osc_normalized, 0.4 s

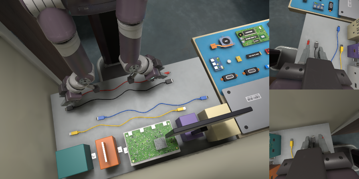R 385 -295 95, 2 -63 -78, -100 -3 0, 31. L 381 147 100, 0 64 -77, 100 1 0, 31. Base. Camera 684 -57 813, -34 8 -94, 27 96 -1

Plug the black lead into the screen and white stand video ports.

[-0.014, -0.017, -0.012, -0.017, 0.014, -0.018, 0.34, -0.002, -0.014, -0.006, 0.012, 0.009, -0.019, 0.34, 0.000, 0.000, 0.000]
